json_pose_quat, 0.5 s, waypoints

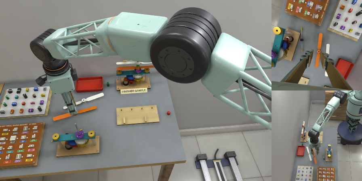R 500 -950 75, 0 2 -100, -30 -95 -2, 34. Base. Camera 600 -331 879, -37 -51 -78, -81 58 1
{"arm": {"position": [0.500, -0.950, 0.075], "rotation": [0.010, -0.989, 0.151, 0.000], "gripper": 0.034}, "base": [0.000, 0.000, 0.000]}

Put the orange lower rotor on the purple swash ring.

{"arm": {"position": [0.495, -0.959, 0.060], "rotation": [-0.002, -0.990, 0.143, 0.000]}}
